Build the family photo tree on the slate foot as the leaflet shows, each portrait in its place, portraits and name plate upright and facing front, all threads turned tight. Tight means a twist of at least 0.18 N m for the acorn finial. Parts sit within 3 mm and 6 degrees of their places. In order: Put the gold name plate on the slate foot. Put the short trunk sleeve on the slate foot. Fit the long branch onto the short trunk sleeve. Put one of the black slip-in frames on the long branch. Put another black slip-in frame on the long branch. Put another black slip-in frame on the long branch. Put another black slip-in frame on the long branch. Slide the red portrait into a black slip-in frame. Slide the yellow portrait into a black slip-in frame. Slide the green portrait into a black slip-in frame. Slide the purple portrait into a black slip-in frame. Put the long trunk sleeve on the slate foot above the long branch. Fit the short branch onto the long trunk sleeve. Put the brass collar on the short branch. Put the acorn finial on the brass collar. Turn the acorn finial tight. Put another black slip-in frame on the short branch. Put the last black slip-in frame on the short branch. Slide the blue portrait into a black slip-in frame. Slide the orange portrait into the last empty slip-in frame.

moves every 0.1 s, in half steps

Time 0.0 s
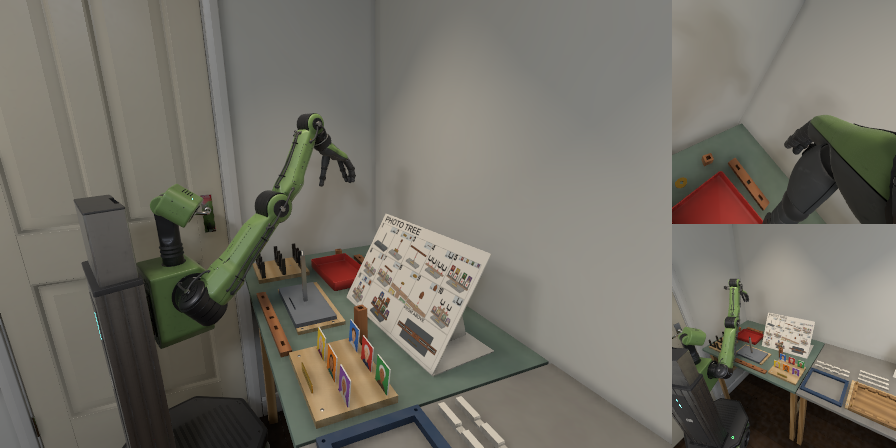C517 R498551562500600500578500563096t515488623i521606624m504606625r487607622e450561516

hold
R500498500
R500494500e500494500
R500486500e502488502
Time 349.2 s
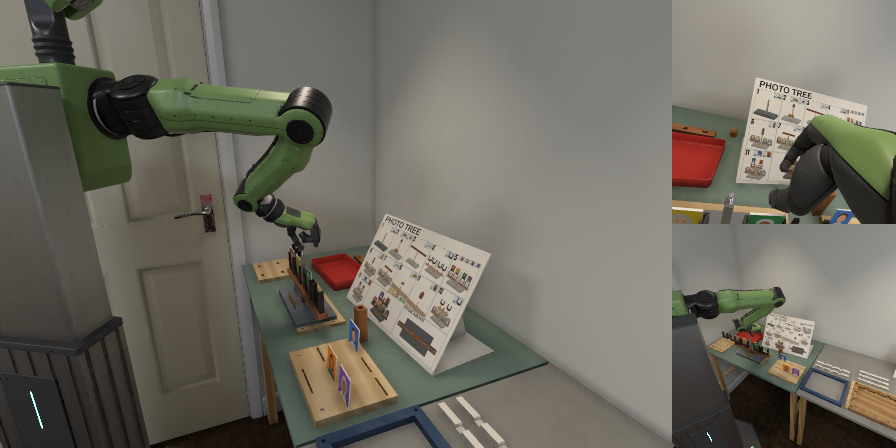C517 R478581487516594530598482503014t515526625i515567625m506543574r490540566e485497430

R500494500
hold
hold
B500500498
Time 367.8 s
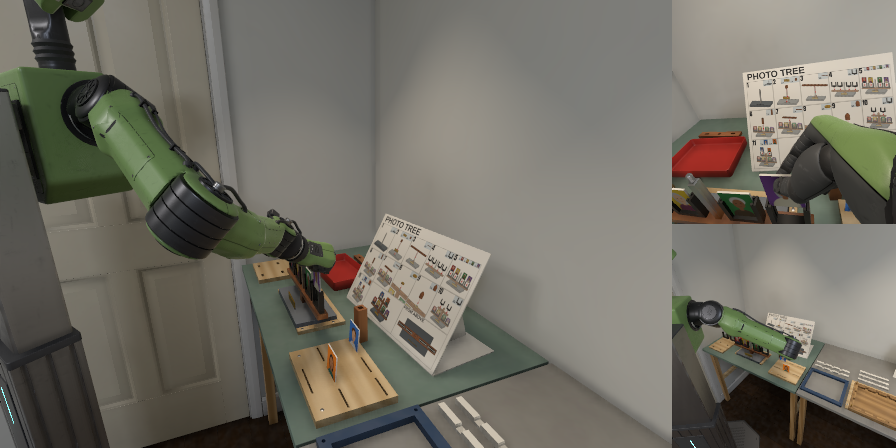C517 R484591466486575564598500521000t514540624i516553626m507543570r490538560e452529363

hold
hold
hold
R498504500
R498518500e500518500
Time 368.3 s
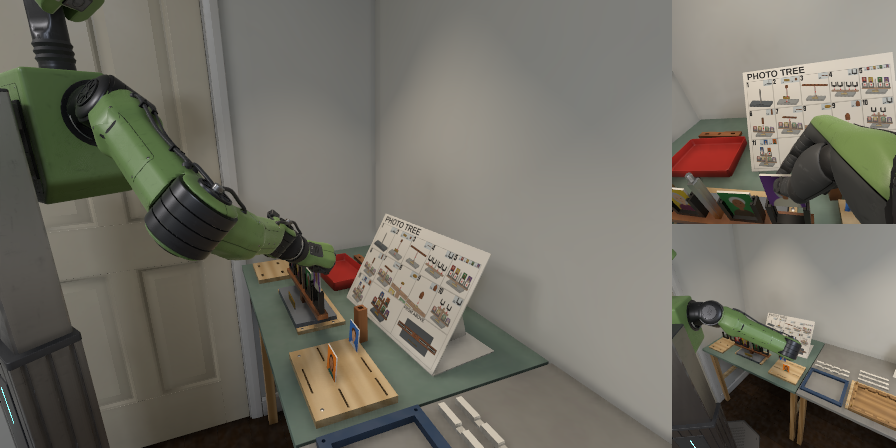C517 R484592466486575564598500521000t514540624i516553626m507543570r490538560e451529363

R500534500e502532500
R500544502e500544500
R500542502e502544500
R500534502e504532500
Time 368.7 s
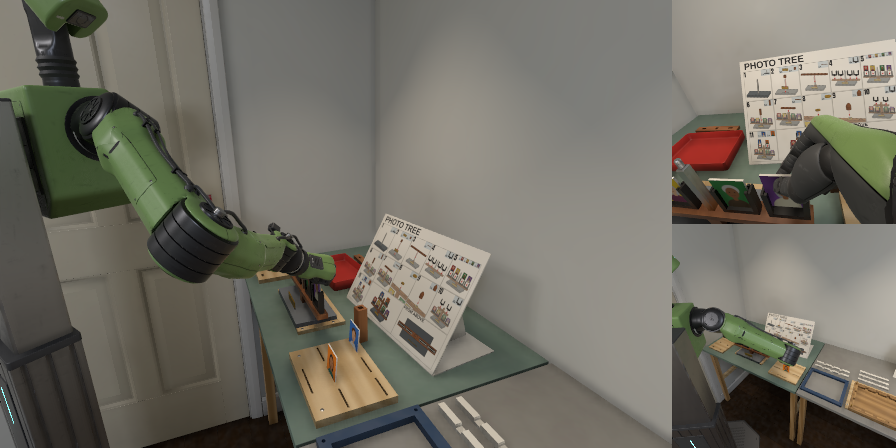C517 R484600466486575564598500521000t514540624i516553626m507543570r490538560e451538363

R500518500e504516500
hold
hold
Rt501507498i501493498r500500499
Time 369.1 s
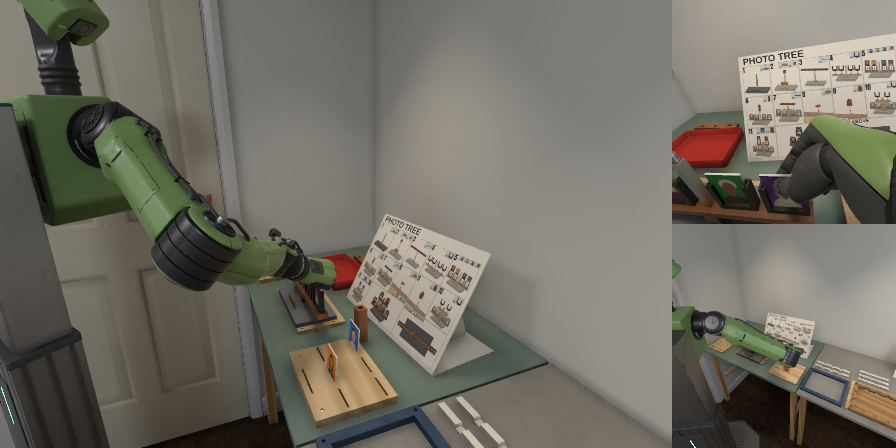C517 R484602467486575564598500521000t514540624i516553626m507543570r490538560e451540363

Rt500501500i500499500r500500499
Rt500499500i500501500r500500501
Rt500498500i500502500r500500501
Rt500497499i499503499
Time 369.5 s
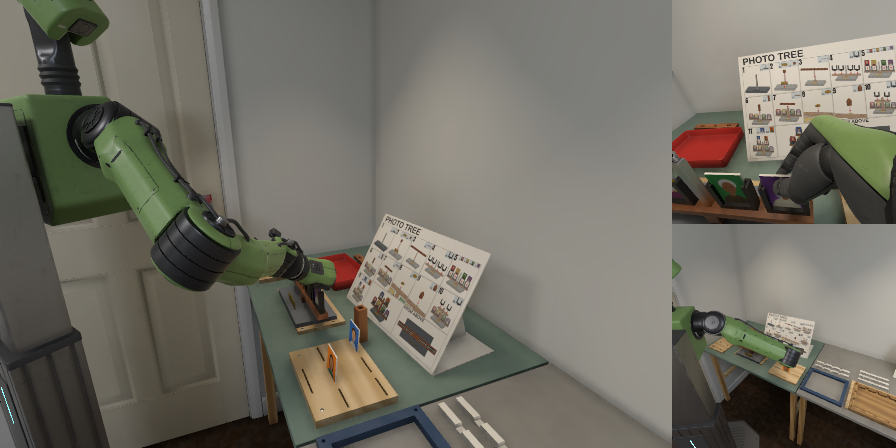C517 R484602466486575564598500521000t514538624i516555626m507543570r490538560e451540363

Rt500494500i499507500m500500501r500500501
Rt501486500i499514499m500500502r500501503
Rt501479501i499521500m500500502r500501504
Rm500500502r500502504
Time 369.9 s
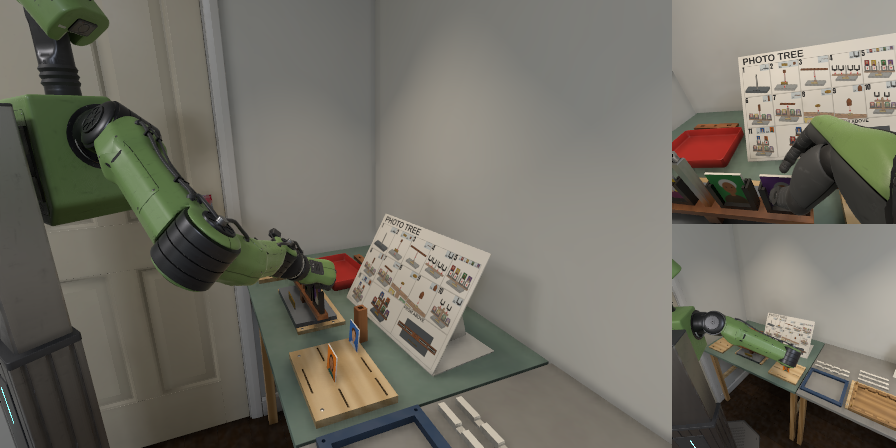C517 R484602466486575564598500521016t515525624i515569625m507543572r490539563e451540363

Rr500501503
Rm500500501
hold
Rm500500501
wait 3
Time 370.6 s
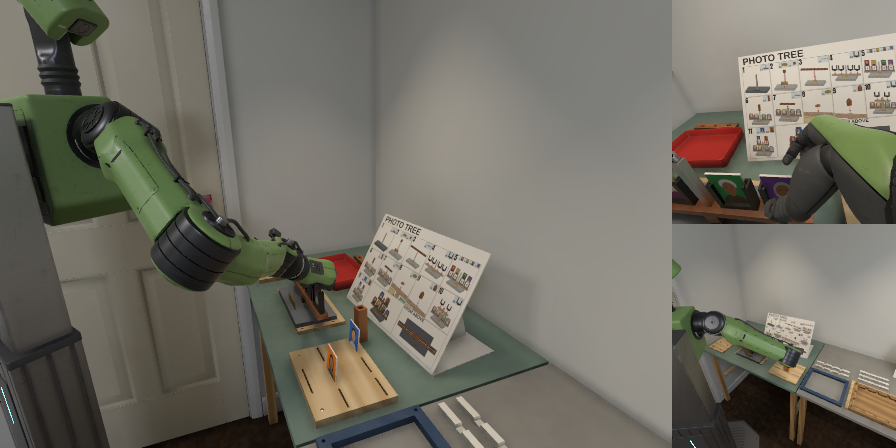C517 R484602466486575564598500521031t515515625i515578625m507543574r490540566e451540363

R500494500498500500500
R502484496492500498500
R502472494484502497500
R502460492478504495500
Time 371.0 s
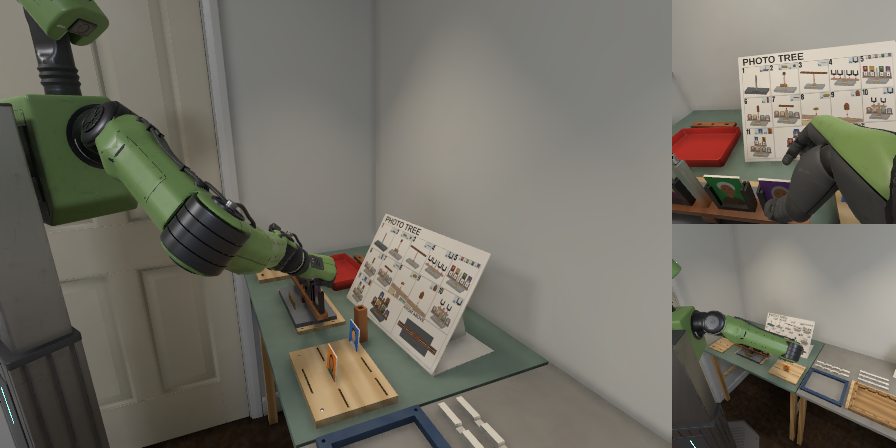C517 R485599465487579560598500521031t515515625i515578625m507543574r490540566e457533364

R500458492478506493500
R500464494481506491500
R498474496486504493500
R498486496
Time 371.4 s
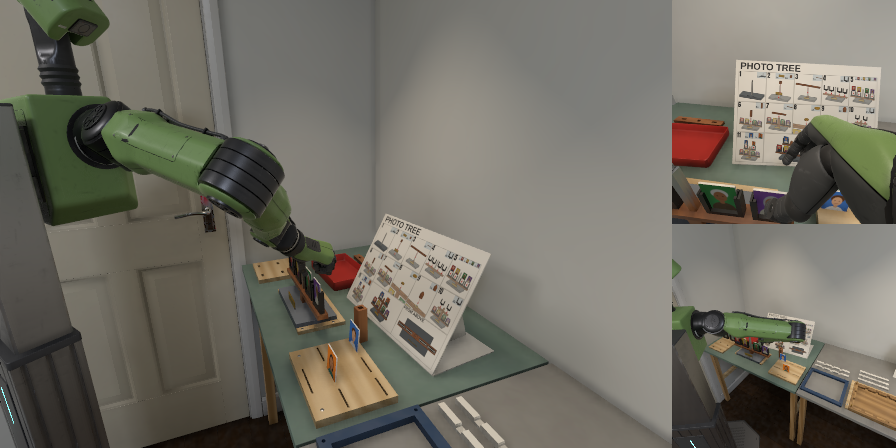C517 R485592464494587549599497517031t515515625i515578625m507543574r490540566e468516371

hold
hold
hold
R500494500e498500496
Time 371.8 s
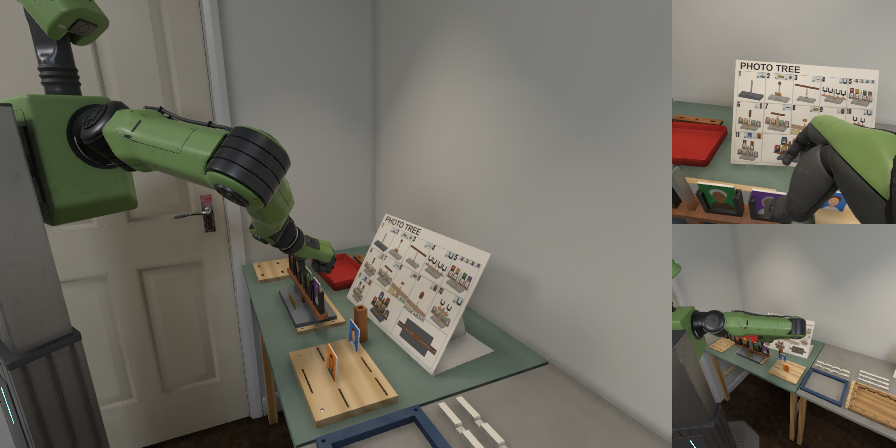C517 R485592463494588548599497517031t515515625i515578625m507543574r490540566e469514372

R500480500e498486496
R500466500e498470498
R500452500e504452504
R500442500e511438511
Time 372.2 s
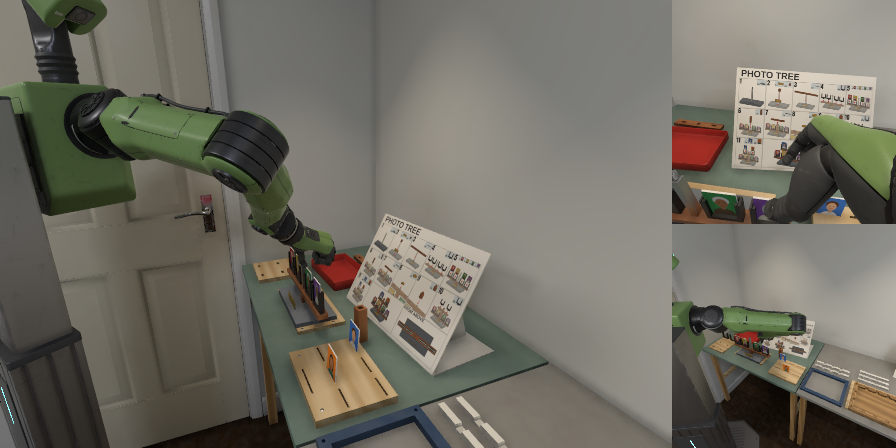C517 R485585464494588548599497517031t515515625i515578625m507543574r490540566e469508372

R498442500500500500500e511438511
R500450498e504450504
R500452496e502454502
R500452496e500454500
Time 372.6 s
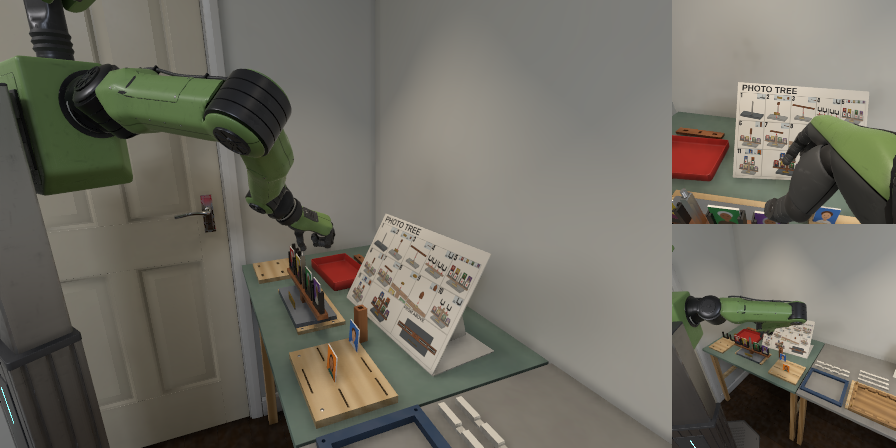C517 R485574464495588547599497516031t515515625i515578625m507543574r490540566e471495374

R500452496e500456500
R500458498e494466492
R500470498e485484485
R500486498e489496489
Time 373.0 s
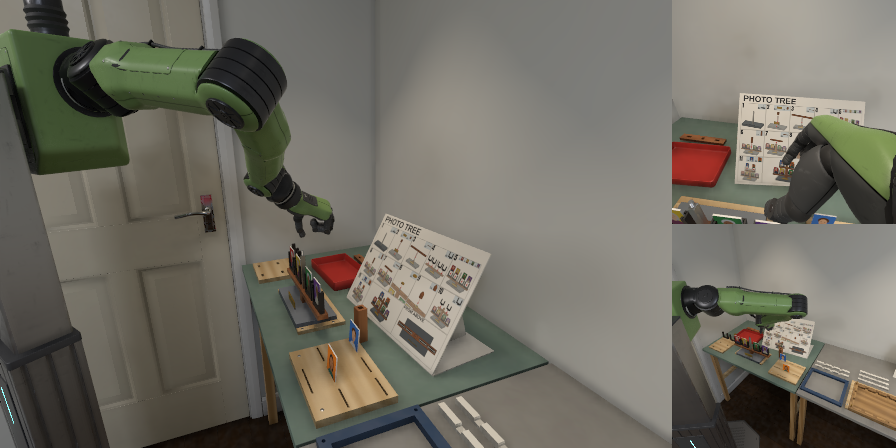C517 R485565464494588548599497517031t515515625i515578625m507543574r490540566e469488372

hold
hold
hold
hold
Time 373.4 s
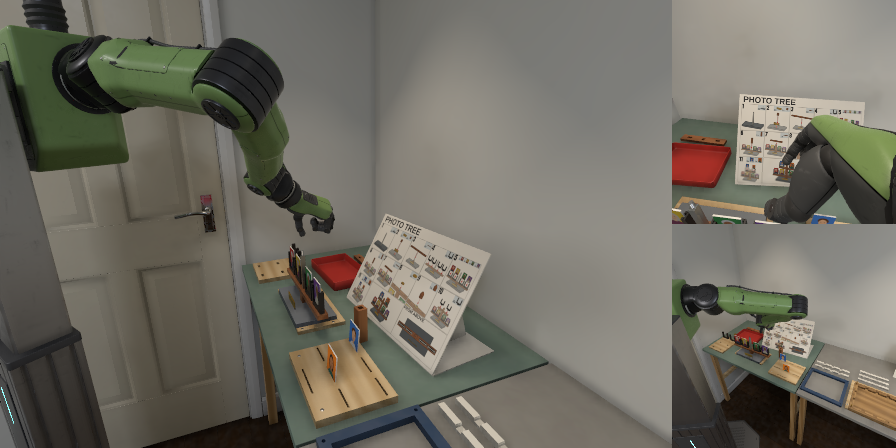C517 R485565463494588548599497517031t515515625i515578625m507543574r490540566e469488372

B501500501
B508500511
B520500528
B531501544
